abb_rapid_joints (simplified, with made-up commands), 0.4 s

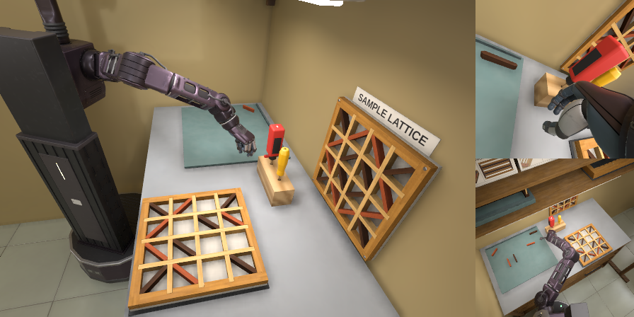R joints 67 135 -105 88 67 -39 72, -1 -710 89, 1 -2 -100, -14 -99 2, 19, tips 13 23 104, 20 55 105, 5 56 105, -8 34 55, -18 33 50. Torso joints 633. Base. Camera -719 -826 614, 78 15 -61, 23 -97 5
MoveAbsJ [67.1,134.7,-104.5,87.6,67.4,-38.7,72.1], v10, fine, tool0;
g_MoveTo 19.1;
Set_thumb [12.9,23.5,104.4];
Set_index [20.2,54.8,104.9];
Set_middle [5.2,55.7,105.3];
Set_ring [-8.0,34.0,55.4];
Set_little [-17.9,33.2,50.3];
Set_torso [633.4];
Set_base [0.0,0.0,0.0];

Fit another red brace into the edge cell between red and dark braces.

MoveAbsJ [67.2,134.7,-104.7,87.3,67.5,-38.6,71.9], v150, fine, tool0;
g_MoveTo 19.5;
Set_thumb [12.8,23.6,104.4];
Set_index [20.3,54.9,104.9];
Set_middle [5.3,56.2,105.5];
Set_ring [-8.0,34.0,54.9];
Set_little [-17.7,32.8,49.9];
Set_base [7.4,4.4,3.7];
